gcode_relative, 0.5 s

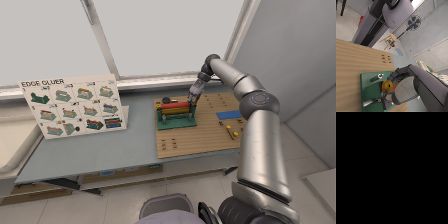R 536 -216 920, 0 0 -100, -57 82 0, 26, tips 13 21 105, 20 60 105, 5 59 105, -8 34 55. Base. Head -8 49. Camera 129 -13 1331, 65 -10 -75, -15 -99 0

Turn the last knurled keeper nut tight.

G91 G1 X0.1 Y-0.6 Z-0.1 A-0.1 B0.1 C0.2 S5.5
M100 (thumb) 1.0 14.7 -2.4
M100 (index) -0.4 -8.6 -0.3
M100 (middle) 0.0 -8.5 -1.5
M100 (ring) 0.1 -0.7 -1.6
